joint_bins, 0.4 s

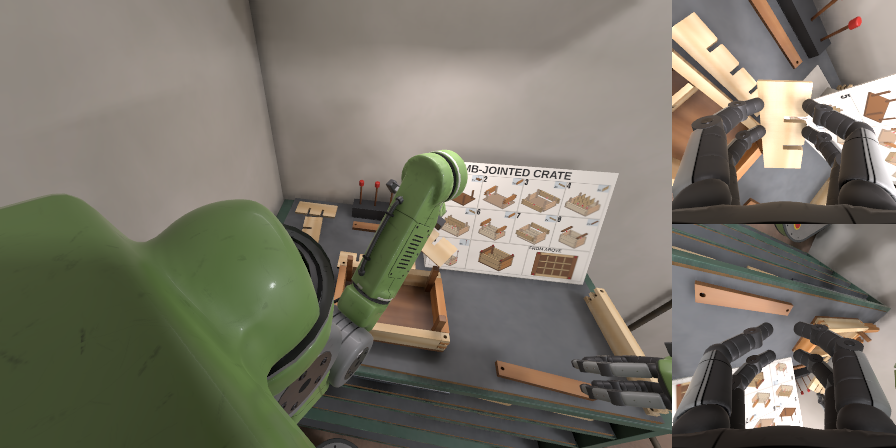R joints -2 8 87 19 143 164 -32, 520 -48 148, -17 54 -82, -88 29 38, 22, tips 18 -19 147, 18 19 146, -18 19 147, -18 -18 146. L joints 14 -24 91 74 108 149 -75, 494 342 191, 40 28 -87, 90 5 43, 42, tips 18 27 146, 18 -30 146, -18 -30 146, -18 30 146. Torso joints 676. Base. Head 56 44. Camera 79 68 647, 40 60 -69, 83 -56 0

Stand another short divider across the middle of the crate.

128 128 127 128 129 129 128 45 128 128 128 128 128 128 128 128 128 128 128 128 88 117 75 204 163 77 157 55 128 128 128 128 128 128 128 128 128 128 128 128 128 128 128 128 128 128
